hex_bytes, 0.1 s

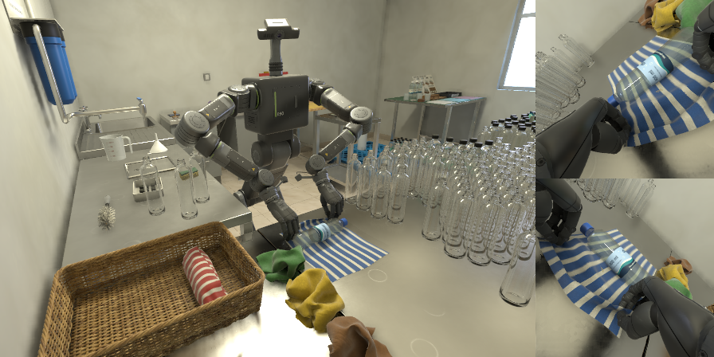R 54 592 898, 5 100 -1, 71 -4 -71, 6, tips 16 40 120, 21 58 123, 4 62 123, -13 62 122, -27 63 109. L 223 590 1002, 1 100 -2, -53 3 85, 0, tips 14 -49 120, 19 -55 125, 3 -54 124, -13 -51 122, -28 -52 110. Base. Camera 604, -2 38 93, 100 4 0

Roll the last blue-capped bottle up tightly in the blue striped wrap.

7FA8107FA800800800FFF80B8527DF8097CE7EC8007DA7FF8008008008017EA800800800800800800800FFF800800800800800800800800800800800800800800800800800800
